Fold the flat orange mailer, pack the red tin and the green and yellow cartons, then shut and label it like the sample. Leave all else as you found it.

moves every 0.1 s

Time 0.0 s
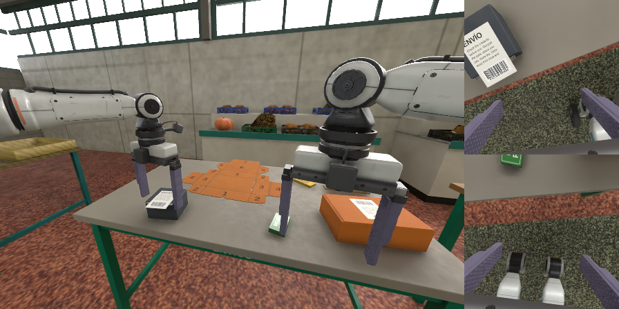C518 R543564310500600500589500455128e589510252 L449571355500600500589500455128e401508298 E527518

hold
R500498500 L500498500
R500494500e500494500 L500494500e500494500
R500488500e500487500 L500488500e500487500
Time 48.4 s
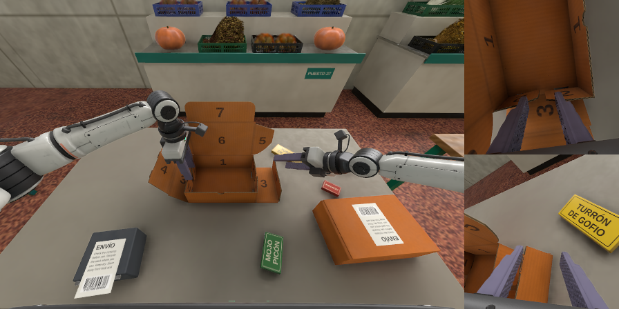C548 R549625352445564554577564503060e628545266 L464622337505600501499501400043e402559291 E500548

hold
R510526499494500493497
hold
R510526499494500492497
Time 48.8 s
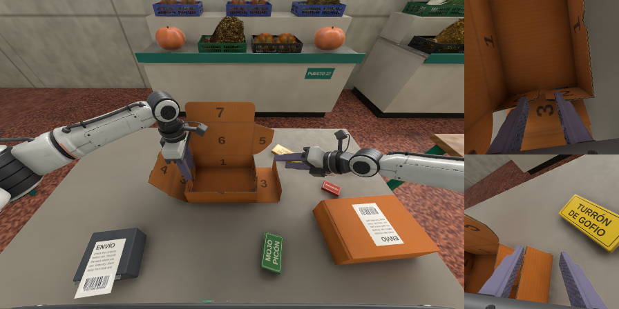C548 R549624352445564554576564502058e628545266 L464622337505600501499501400043e402559291 E500548

hold
R510527499495500492497
hold
R510527499494501493497
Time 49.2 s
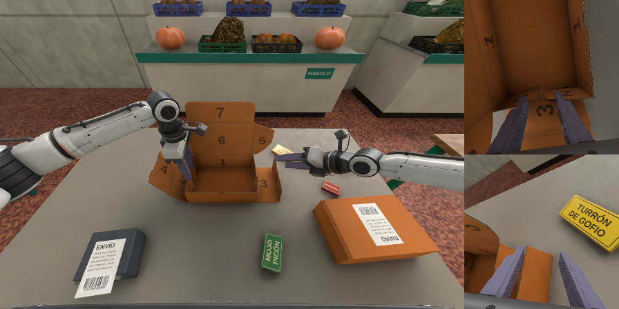C548 R549624352445564554577564503056e628545266 L464622338505600501499501400043e402559291 E500548

hold
R510527499495500492497
hold
R510528499494500492497
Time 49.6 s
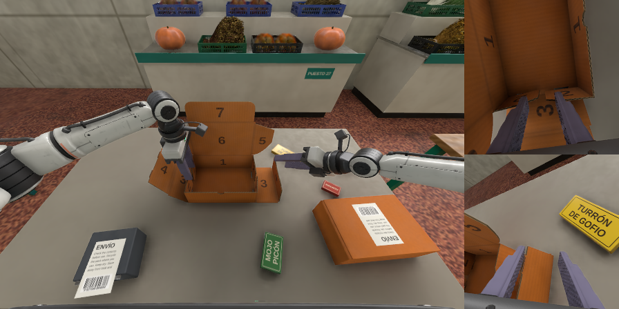C548 R549624352445563554576564503054e628545266 L464622338505600501499501400043e402559291 E500548

hold
R511528499494500492497
hold
R511528499494501492497
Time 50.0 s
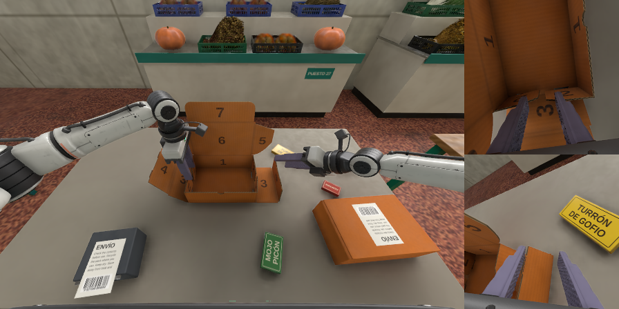C548 R549624352445563554576564503053e628545266 L464622338505600501499501400043e402559291 E500548

hold
R510528499494500492497
hold
R510529499494500492497
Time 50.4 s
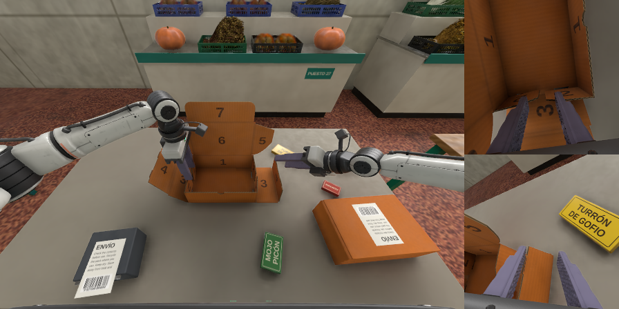C548 R549624352445564554576564502051e628545266 L464622338505600501499501400043e402559291 E500548

hold
R510529499494500492497
hold
R510529499494500492497
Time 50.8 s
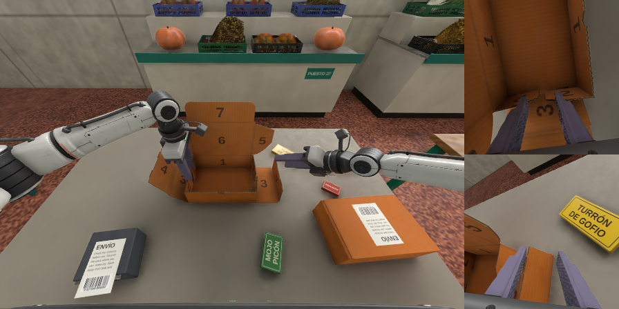C548 R549624352445563554576564503049e628545266 L464622338505600501499501400043e402559291 E500548

R510527499494501492514
R510519499
R511508500494500492461
R511494501
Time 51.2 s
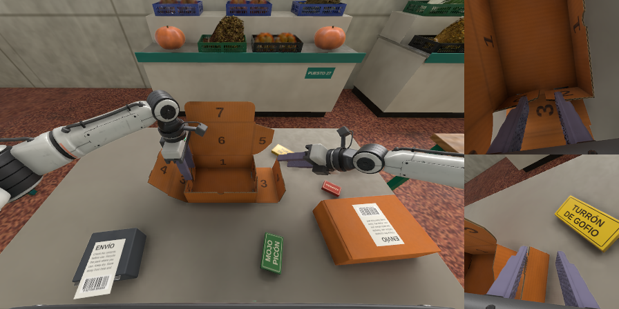C548 R552623351448568552579561499058e629544264 L464622337505600500499500400043e402559290 E500548

R513483502496499494500
R525482505497500494500
R532493504496500494500
R528499504497499496500
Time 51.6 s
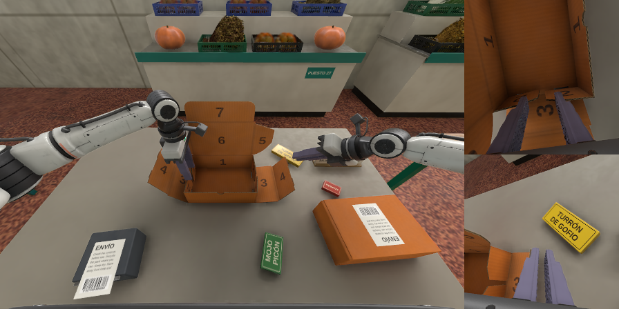C548 R563617351453574548583555498010e631541260 L463622337505600500499500400043e402559290 E500548

R519501503497499497500
R510502502
hold
hold
hold
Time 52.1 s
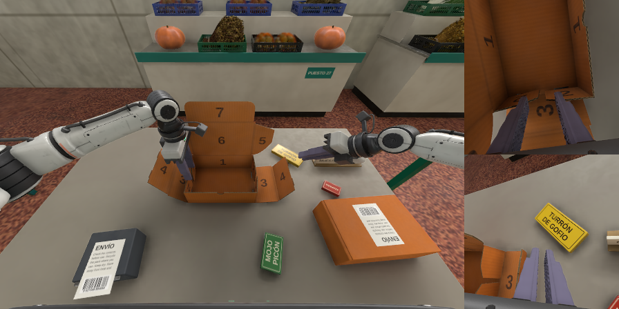C548 R566617351454575547584554497010e632541259 L464622337505600500499500400043e402559290 E500548

hold
hold
R499504504
hold
R499504503
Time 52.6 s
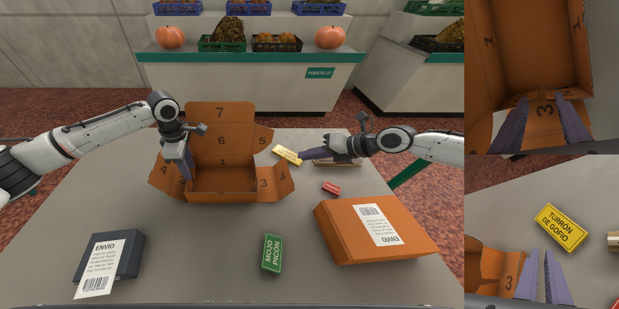C548 R566617352454575547584554497010e631541259 L464622337505600500499500400043e402559290 E500548

hold
hold
hold
R492511502499499500490
R483522501498498501500
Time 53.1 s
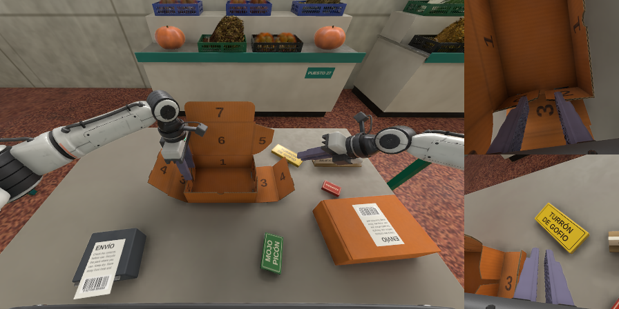C548 R565619352453575546584554497010e631541261 L464622337505600500499500400043e402559290 E500548

R474533499496496501500e487509522
R470538499496496501500e484511525
R473533500496497501500
R480524500497497501507
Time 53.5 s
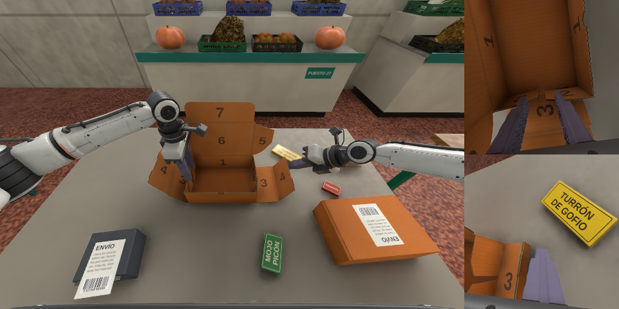C548 R553633351450577539583555499000e625546270 L464622337505600500499500400043e402559290 E500548

R485506501
R489492502500501500540
R492484505504504499540
R493482506509506499522
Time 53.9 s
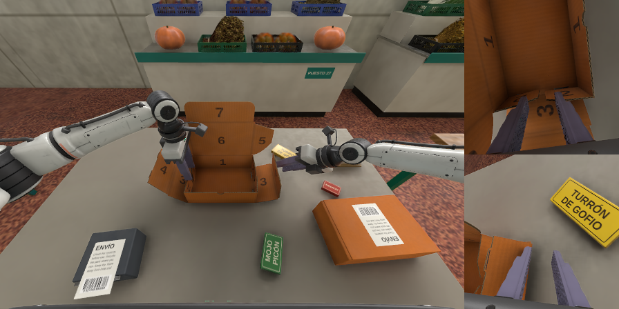C548 R549631351450576541583555499042e623545272 L463622337505600500499500400043e402559290 E500548

R487483505510506499500
R480485503508505499500
R477487503507505499500e500522496
R481489503506505500500e500524495
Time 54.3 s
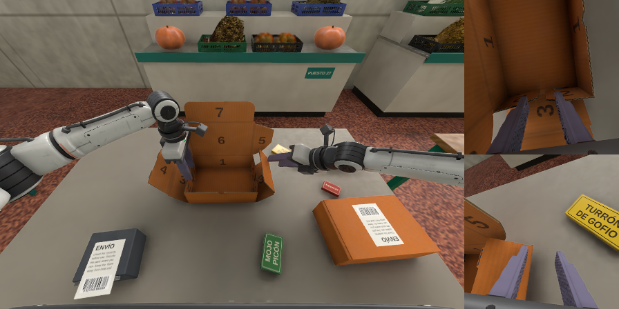C548 R541623352456570556584554500045e624548270 L464622337505600500499500400043e402559290 E500548

R490495503504503500500e500513497
Re500504499 L496521499
hold
hold
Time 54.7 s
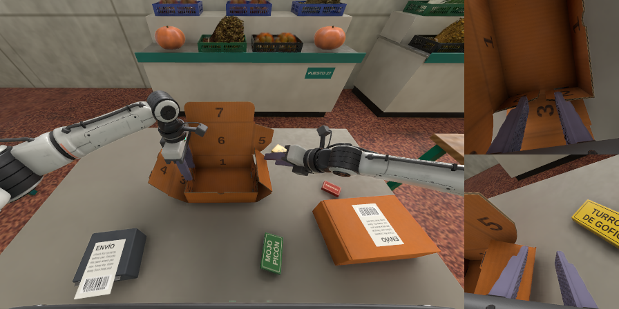C548 R539622352457568560584554499045e624551269 L464622337505600500499500400043e402559290 E500548

hold
R490500502502501499500
R481498502505503499500
R476499501506504499500
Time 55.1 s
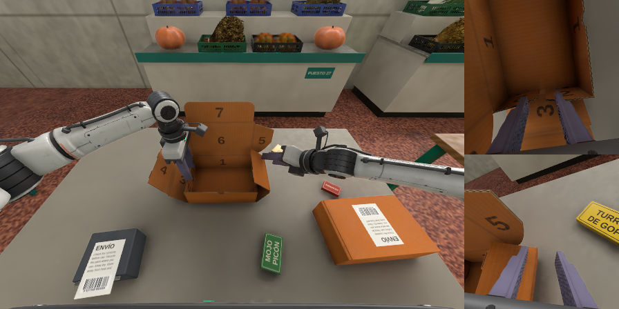C548 R535621352459566563585553500045e623554271 L464622337505600500499500400043e402559290 E500548

R477501501507505499500
R481503501509506500500
R484505500510506501500
R485509500509506501500
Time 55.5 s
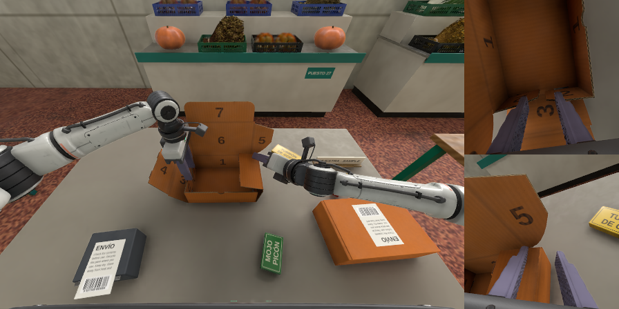C548 R527620352465555576584554500045e617566272 L464622337505600500499500400043e402559290 E500548

R484512501507505499500
R484513501504502492500e479514513
R486514500500500485500
R490518500498500481500
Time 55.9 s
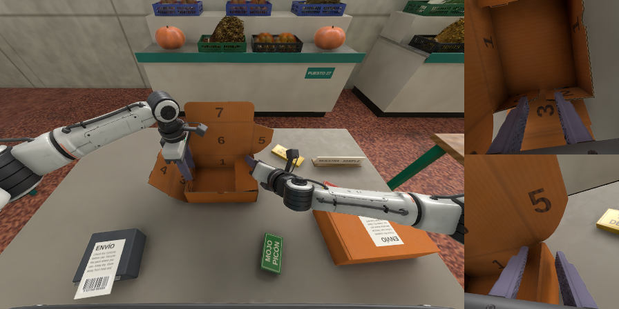C548 R521623352474551582589545500045e608574276 L464622337505600500499500400043e402559290 E500548

R495522500498500480496
R500523501498499480500
R503522501498499480490e478501515
R505518502498500480500e479498515
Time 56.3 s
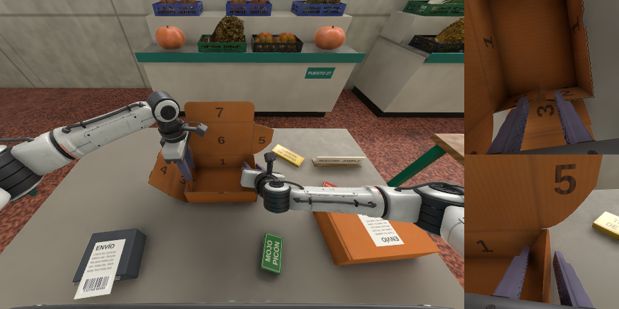C548 R520631351490558581598518500035e598575283 L464622337505600500499500400043e402559290 E500548

R506513502497500481500
R506510502497500488500
R504508502
hold
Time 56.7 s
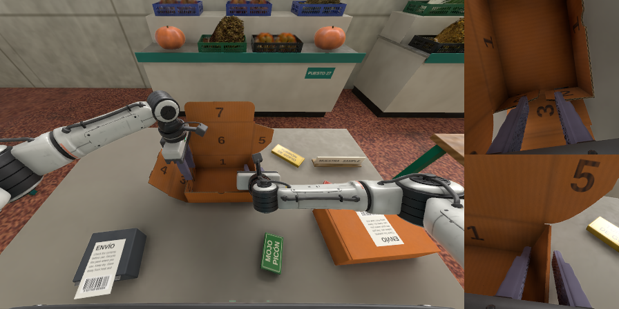C548 R521633352499559580600501500035e593574286 L464622337505600500499500400043e402559290 E500548

R503506502499501499465
hold
hold
hold
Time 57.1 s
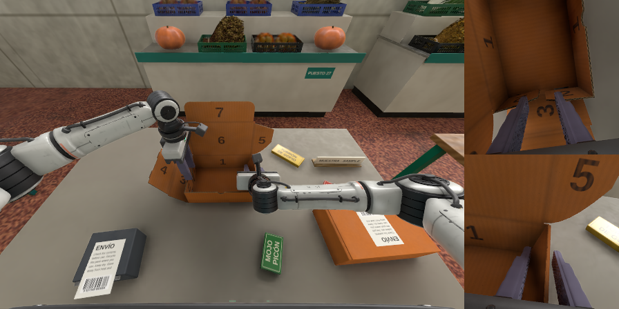C548 R521633351500559580600501500032e593575286 L464622337505600500498500400043e402559290 E500548

hold
hold
hold
hold
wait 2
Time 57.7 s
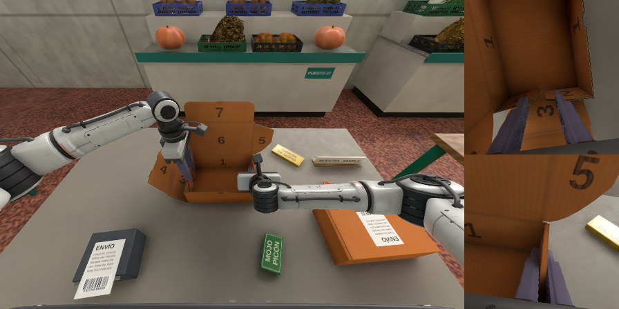C548 R522633351500560580600500500008e593574286 L464622337505600500498500400043e402559290 E500548

R504515502502504500509
R507526502505506500500
R508529502
hold
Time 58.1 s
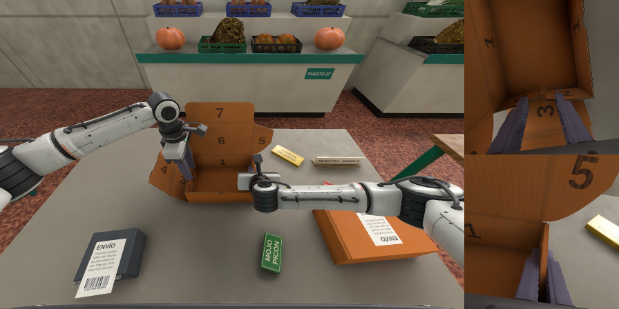C548 R522634352500559581600500499009e594575287 L464623338505600501498501400043e402559291 E500548

R508529502506506499500
R508525501502505498509
R504518502502502498500
R501511502503500498500
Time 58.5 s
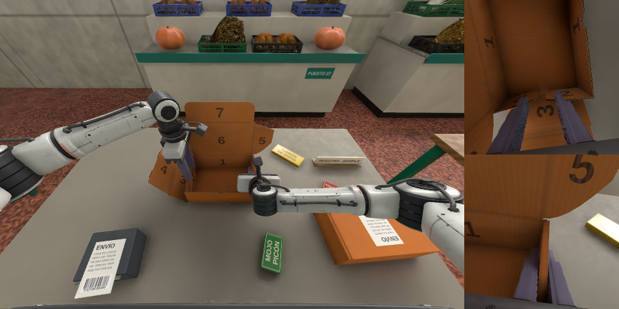C548 R522635352501558581600500499010e593577286 L464622338505600501498501400043e402559290 E500548

R500509502503499499500e498502500
hold
hold
R500509502503500500506 L496508498
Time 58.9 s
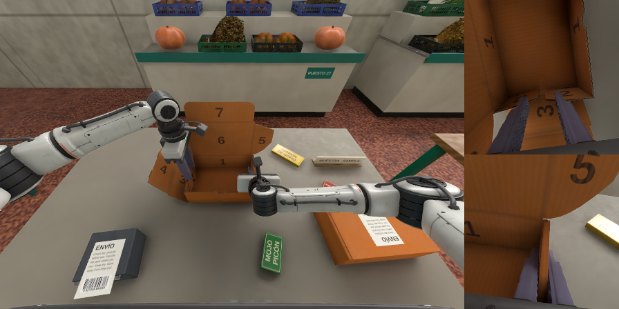C548 R522635351501558581600500499010e593576286 L464622337505600500498500400043e402559290 E500548

L495496498497498501500
L496484498498494497500
L497473499500489494500
L497472499500486492500
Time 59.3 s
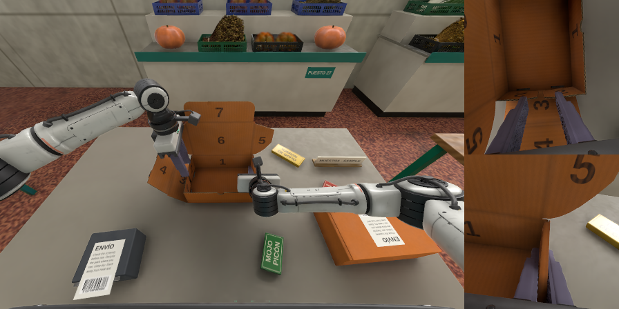C548 R522635351500558581600500500009e594575285 L462613335510599500510498401045e399556288 E500548

L497476499499484491500
L496479499499484490500
L494480500500484490500
L491483502500484491500
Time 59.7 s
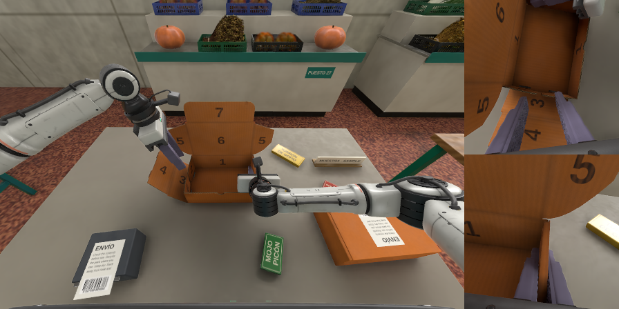C548 R522635351500558581600500500009e594575285 L460603335525597504534495406045e391555283 E500548

L489486504499484491500
L487490505499485491500
L484493507499485491500
L481497509500484491500
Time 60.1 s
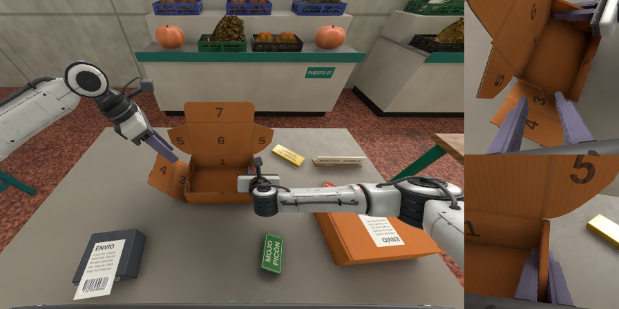C548 R522635351500558581600500500009e593575285 L453598337536593511554488417045e384555275 E500548

L479500510500484491500
L479500510500484490500e483498477
L478501511500484490500e485495479
L477501512499484491500e487498479
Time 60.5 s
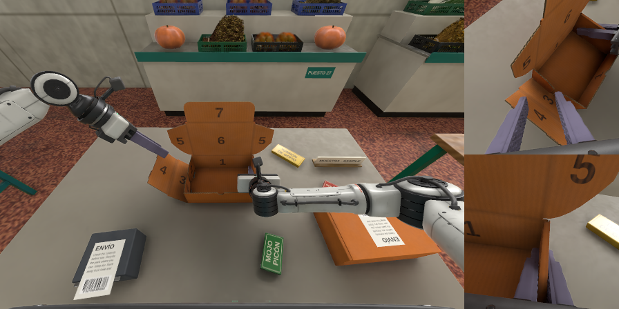C548 R522635351500558581600500500009e594575285 L444598341545587521571479433045e376554265 E500548

L477501512500484491500
L477501511500485491500
L477501511500485491500
L476501512500484491500
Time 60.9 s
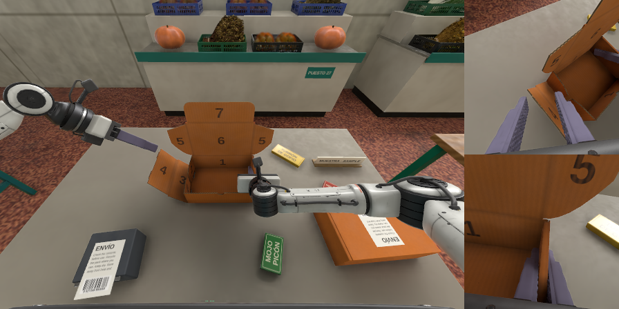C548 R522635351500558581600500500009e593576285 L433598346551580532581468451045e372554256 E500548

L476501512500484491500
L478503511499484491500
L481505510500484491500
L484510509500484491500
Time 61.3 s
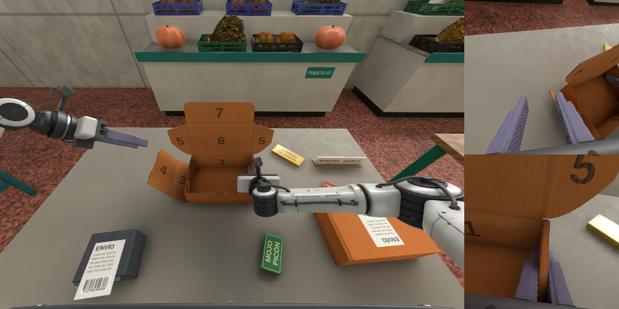C548 R522635351500558581600500500009e593575285 L424599350552573545585456472045e368552249 E500548

L488514507500484491500
L492519506500484491500
L497522504500485491500
L501526503500486491500
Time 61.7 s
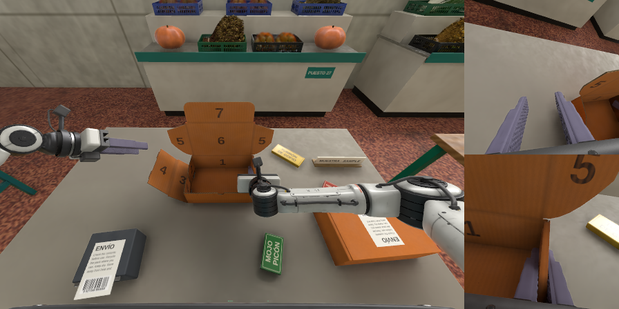C548 R522635351500558581600500500009e593576285 L421608352550565557583444492045e367552243 E500548

L507529503500487493500
L518535502500492496500
L527539501
L526534501e508517513
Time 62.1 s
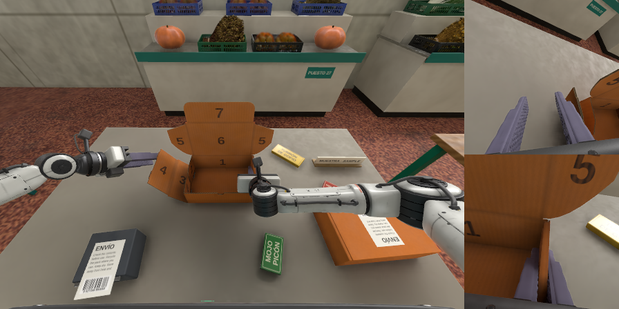C548 R522635351500558581600500500009e593575285 L430623352548563562580440500045e368558244 E500548

L518524501
L509513501
hold
hold
hold
